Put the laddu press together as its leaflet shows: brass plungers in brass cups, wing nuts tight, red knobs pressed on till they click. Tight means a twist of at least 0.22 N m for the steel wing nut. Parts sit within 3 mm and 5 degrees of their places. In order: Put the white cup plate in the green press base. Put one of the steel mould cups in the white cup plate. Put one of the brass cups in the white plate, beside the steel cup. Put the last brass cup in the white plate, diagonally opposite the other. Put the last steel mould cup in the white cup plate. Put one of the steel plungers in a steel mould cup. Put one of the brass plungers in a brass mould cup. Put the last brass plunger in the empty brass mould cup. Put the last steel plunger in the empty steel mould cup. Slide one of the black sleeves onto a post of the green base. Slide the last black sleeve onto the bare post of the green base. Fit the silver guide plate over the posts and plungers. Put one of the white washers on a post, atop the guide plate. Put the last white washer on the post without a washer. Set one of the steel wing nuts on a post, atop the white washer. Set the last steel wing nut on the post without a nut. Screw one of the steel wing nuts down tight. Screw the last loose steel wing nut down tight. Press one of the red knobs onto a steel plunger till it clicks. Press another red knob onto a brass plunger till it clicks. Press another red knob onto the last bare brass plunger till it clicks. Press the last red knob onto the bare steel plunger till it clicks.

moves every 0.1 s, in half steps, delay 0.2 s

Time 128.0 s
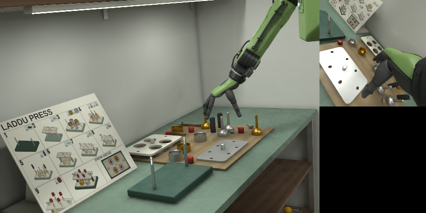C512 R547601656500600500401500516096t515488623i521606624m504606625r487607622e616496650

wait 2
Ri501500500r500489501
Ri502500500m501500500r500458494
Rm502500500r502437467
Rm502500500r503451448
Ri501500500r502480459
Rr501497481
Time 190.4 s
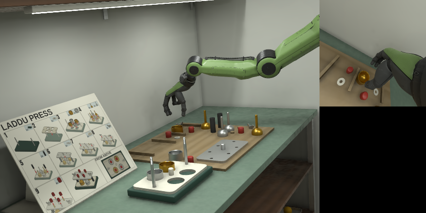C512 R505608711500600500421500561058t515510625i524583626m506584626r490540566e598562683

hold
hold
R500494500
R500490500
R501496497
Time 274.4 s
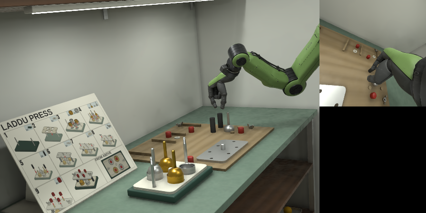C512 R548597683500600500440500580010t515529625i515565625m507543574r490540566e621583689

R499498498 B500500469
B500500485
R498500497
hold
hold
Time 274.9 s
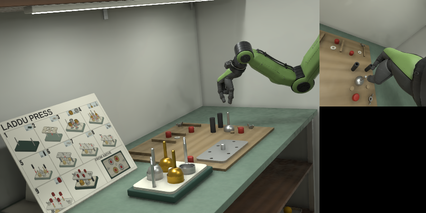C512 R557597699500600500450500587010t515529625i515565625m507543574r490540566e633583698

hold
hold
R500492500
R500486500500502500500
R502492503500506500500
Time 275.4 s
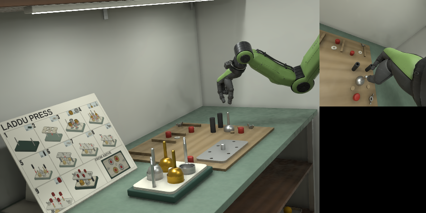C512 R557597699500600500450500586010t515529625i515565625m507543574r490540566e633583698

R507506508500508500500
R506516506500504500500
R502518503500500500500
R500512500500498500500
hold
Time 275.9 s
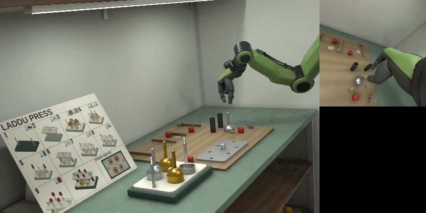C512 R558597700500600500453500588010t515529625i515565625m507543574r490540566e633583698

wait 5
R500500500
hold
hold
R500508500
R500516500500498500500
R500532500500494500500
R500544500500492500500
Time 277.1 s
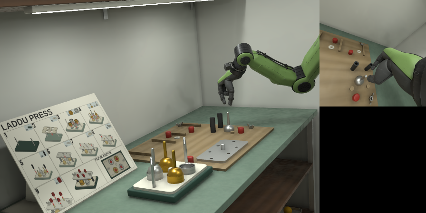C512 R558599700500600500452500588010t515529625i515565625m507543574r490540566e634583698

R500550500500490500500
R500548500500490500500
R500538500500492500500
R500524500500494500500
hold
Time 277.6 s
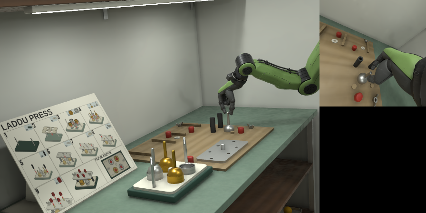C512 R558609700500600500447500585010t515529625i515565625m507543574r490540566e639586698

hold
hold
R499500498
hold
R501500497
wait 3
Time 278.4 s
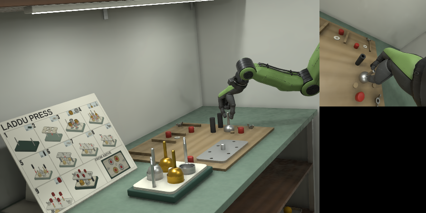C512 R558613700500600500444500583010t515529625i515565625m507543574r490540566e641587698

Rt500506500i500495500
hold
Rt500506500i500495500
Rt500505500i501495500
Rt500505500i501495500
Rt500501500i501495500
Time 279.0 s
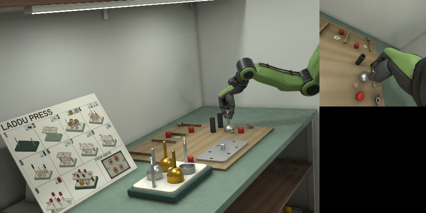C512 R558613700500600500444500583002t515535625i516560626m507543574r490540566e641587698

Rt500505498i500496498
Rt501511496i501490496m500500498r500500498
Rt501516494i502485494m500500497r500500497
Rt502516494m500500497r500500497
Ri503485494m500500497r500500497
Rm500500497r500500497
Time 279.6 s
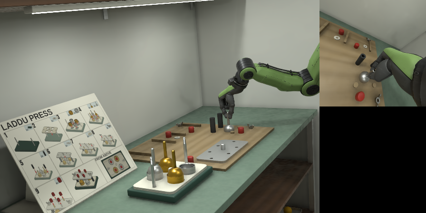C512 R558613700500600500444500583000t515537624i516557625m507544572r490540564e641587698

Rm500500497r500500497
Rm500500497r500500497
hold
R497494499m500500497r500501498
R496484498500502500500
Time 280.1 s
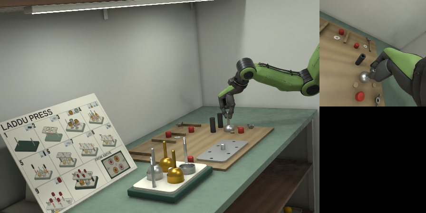C512 R558613700500600500444500583000t515538624i517557625m507544567r490540559e641587698

R498468492m500500497r500501499
R501448486500502500500
R502436467500492500500m500501498r500501499
R500436440500474500500
R497448419500458500500
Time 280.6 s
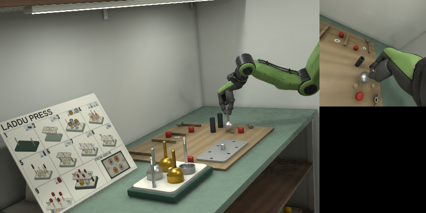C512 R558607699500600500445500583000t515538624i517557625m507544563r490541557e638586697

R491460406500448500500
R486472400500444500500
R479480396500442500500
R475486392500442500500t504515495r499501499
R472488387500442500500
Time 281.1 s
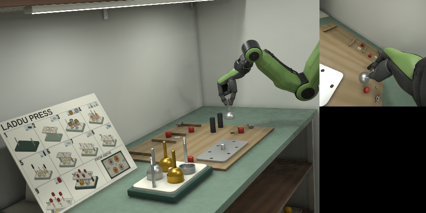C512 R556595678500600500418500558000t514538624i517557625m507545562r490542556e633589686

R468490385500444500500
R462490379500444500500
R457492374500444500500
R454494372500446500500
R450496374498450501500
